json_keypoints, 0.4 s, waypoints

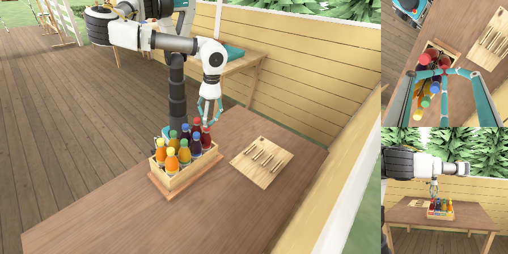R 568 -192 231, 1 0 -100, 99 13 1, 9, tips 0 -11 199, 9 5 199, -10 5 199. Base. Camera 1005 -591 721, -62 44 -66, 57 82 2
{"arm": {"points": [567.8, -191.7, 350.6, 554.1, -193.5, 230.5, 582.9, -189.7, 230.7], "thumb": [0.0, -11.2, 199.3], "index": [9.4, 4.8, 199.1], "middle": [-9.7, 5.2, 199.2]}, "base": [0.0, 0.0, 0.000]}

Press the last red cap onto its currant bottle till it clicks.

{"arm": {"points": [567.2, -191.7, 331.5, 553.1, -193.3, 211.5, 582.1, -189.5, 211.6], "thumb": [0.0, -10.4, 200.0], "index": [9.4, 6.8, 200.1], "middle": [-8.8, 6.0, 200.3]}, "base": [-0.1, -0.2, 0.000]}
